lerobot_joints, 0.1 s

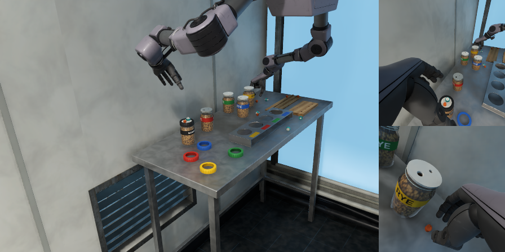R joints -3 20 75 36 -38 -24, 428 -405 53, 0 0 -100, 98 17 0, 25, tips 15 27 124, 22 67 126, 5 67 125, -11 40 66, -27 37 60. L joints -15 64 116 100 -61 -18, 351 331 321, -32 -38 -87, -77 64 0, 96, tips 15 12 123, 26 -105 124, 5 -106 125, -16 -106 122, -40 -102 103. Torso joints 742. Base. Camera -560 1260 687, 63 -67 -39, -75 -66 -7
{"right_j1.pos": -3.1, "right_j2.pos": 20.1, "right_j3.pos": 75.3, "right_j4.pos": 35.7, "right_j5.pos": -38.0, "right_j6.pos": -24.1, "right_grip.pos": 26, "right_thumb_x.pos": 15.0, "right_thumb_y.pos": 27.0, "right_thumb_z.pos": 124.4, "right_index_x.pos": 22.3, "right_index_y.pos": 67.1, "right_index_z.pos": 125.9, "right_middle_x.pos": 5.0, "right_middle_y.pos": 67.1, "right_middle_z.pos": 125.1, "right_ring_x.pos": -11.3, "right_ring_y.pos": 40.3, "right_ring_z.pos": 66.4, "right_little_x.pos": -27.0, "right_little_y.pos": 37.5, "right_little_z.pos": 59.7, "left_j1.pos": -14.7, "left_j2.pos": 64.3, "left_j3.pos": 115.7, "left_j4.pos": 100.3, "left_j5.pos": -60.7, "left_j6.pos": -18.3, "left_grip.pos": 100, "left_thumb_x.pos": 15.1, "left_thumb_y.pos": 12.0, "left_thumb_z.pos": 123.1, "left_index_x.pos": 25.9, "left_index_y.pos": -105.4, "left_index_z.pos": 124.4, "left_middle_x.pos": 5.0, "left_middle_y.pos": -106.2, "left_middle_z.pos": 125.3, "left_ring_x.pos": -16.1, "left_ring_y.pos": -106.3, "left_ring_z.pos": 121.7, "left_little_x.pos": -39.7, "left_little_y.pos": -102.0, "left_little_z.pos": 103.2, "t1.pos": 741.7, "forward.pos": 0.0, "left.pos": 0.0, "turn_left.pos": 0.0}

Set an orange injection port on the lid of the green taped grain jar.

{"right_j1.pos": -3.0, "right_j2.pos": 19.8, "right_j3.pos": 74.8, "right_j4.pos": 35.7, "right_j5.pos": -37.6, "right_j6.pos": -24.4, "right_grip.pos": 26, "right_thumb_x.pos": 15.0, "right_thumb_y.pos": 26.8, "right_thumb_z.pos": 124.5, "right_index_x.pos": 22.2, "right_index_y.pos": 66.7, "right_index_z.pos": 125.7, "right_middle_x.pos": 5.0, "right_middle_y.pos": 67.4, "right_middle_z.pos": 125.3, "right_ring_x.pos": -11.3, "right_ring_y.pos": 40.3, "right_ring_z.pos": 66.6, "right_little_x.pos": -27.0, "right_little_y.pos": 37.5, "right_little_z.pos": 60.3, "left_j1.pos": -14.8, "left_j2.pos": 64.3, "left_j3.pos": 115.7, "left_j4.pos": 100.3, "left_j5.pos": -60.6, "left_j6.pos": -18.3, "left_grip.pos": 100, "left_thumb_x.pos": 15.0, "left_thumb_y.pos": 11.9, "left_thumb_z.pos": 123.1, "left_index_x.pos": 25.9, "left_index_y.pos": -105.4, "left_index_z.pos": 124.4, "left_middle_x.pos": 5.0, "left_middle_y.pos": -106.2, "left_middle_z.pos": 125.3, "left_ring_x.pos": -16.1, "left_ring_y.pos": -106.3, "left_ring_z.pos": 121.7, "left_little_x.pos": -39.7, "left_little_y.pos": -102.0, "left_little_z.pos": 103.2, "t1.pos": 741.7, "forward.pos": 0.0, "left.pos": 0.1, "turn_left.pos": 0.0}
